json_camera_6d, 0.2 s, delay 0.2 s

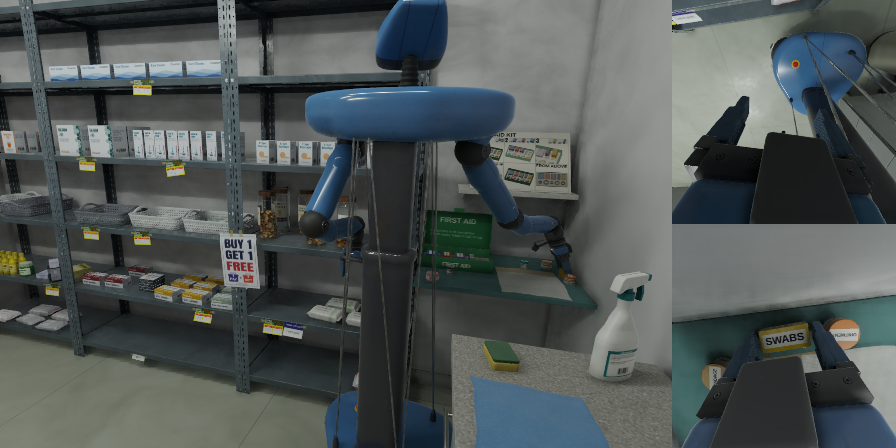R 1014 206 1662, 35 93 13, -23 22 -95, 76. L 76 220 1589, -2 97 23, 84 14 -53, 94. Base. Camera 594, 2 -97 -23
{"right": {"position": [1.014, 0.206, 1.662], "rotation": [0.908, -0.305, -0.287, -0.225, 0.224, -0.948], "gripper": 0.076}, "left": {"position": [0.076, 0.220, 1.589], "rotation": [0.548, -0.182, 0.816, 0.836, 0.141, -0.530], "gripper": 0.094}, "base": [0.000, 0.000, 0.000]}

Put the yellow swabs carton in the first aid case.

{"right": {"position": [1.014, 0.206, 1.663], "rotation": [0.908, -0.305, -0.287, -0.224, 0.224, -0.948], "gripper": 0.070}, "left": {"position": [0.076, 0.220, 1.589], "rotation": [0.548, -0.182, 0.816, 0.836, 0.140, -0.530], "gripper": 0.094}, "base": [0.000, 0.000, 0.000]}
